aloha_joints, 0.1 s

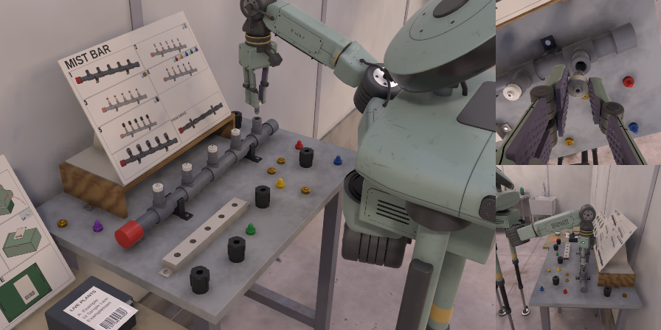R joints 72 110 -76 67 -75 110 -158, 695 -337 157, 0 1 -100, -36 -93 -1, 20. Torso joints 578. Base. Camera -32 819 798, 46 -71 -53, -84 -55 0
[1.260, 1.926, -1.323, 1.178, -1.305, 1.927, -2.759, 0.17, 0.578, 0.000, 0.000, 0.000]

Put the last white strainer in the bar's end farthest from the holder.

[1.254, 1.926, -1.333, 1.165, -1.321, 1.919, -2.765, 0.09, 0.578, 0.000, 0.000, 0.000]
